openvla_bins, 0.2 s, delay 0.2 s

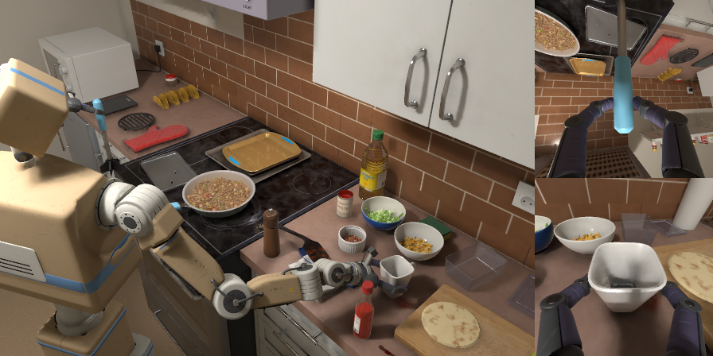R 360 280 1315, 85 14 51, 38 49 -78, 82, tips 0 -49 146, 0 49 147. L -579 -230 1568, 50 9 86, -81 -31 50, 22, tips 0 19 145, 0 -19 146. Base. Camera 1946, -3 -83 -56

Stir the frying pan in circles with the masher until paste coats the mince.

108 118 113 128 128 128 165 128 128 128 128 128 128 128 128 128 128 128 128 15 128 128 128 128 128 128 128 128 128
